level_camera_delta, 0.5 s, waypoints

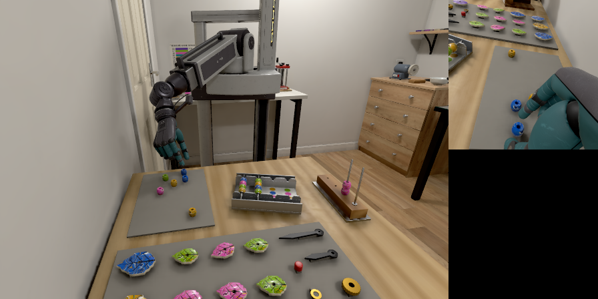R -132 320 661, 42 91 -7, -17 0 -98, 13, tips 15 25 122, 15 70 123, 7 36 87, -8 31 78, -19 32 70. Camera 372, -1 40 92, 100 2 0

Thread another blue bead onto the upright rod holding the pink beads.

R496530487500500500500t500500500i501500501m500500500r500500500l500500500
